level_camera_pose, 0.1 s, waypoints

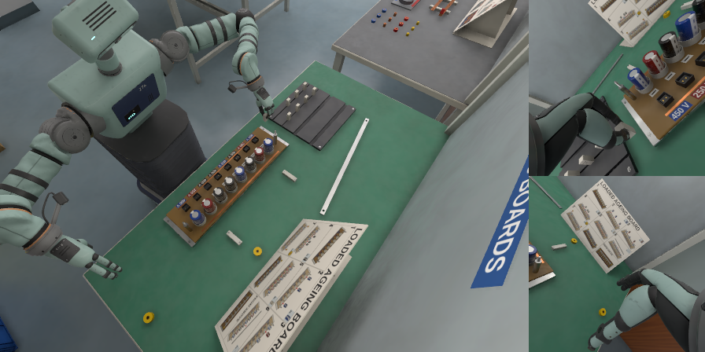R -403 602 98, 0 100 0, 84 0 -55, 81, tips 13 -10 103, 18 89 104, 3 90 105. L -19 748 655, 0 100 0, -76 0 65, 1, tips 12 -28 104, 13 -48 105, 5 -37 56. Base. Camera 832, -3 89 46, 100 3 0
R399650275500600500584500445081t500500500i500500500m500500500 L495687414500600500424500565001t500500500i500500500m500500500 B500500500

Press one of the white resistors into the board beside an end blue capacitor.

R399650275500600500584501445081 L485686401500600500424500565000t501489496i502511496m500500499
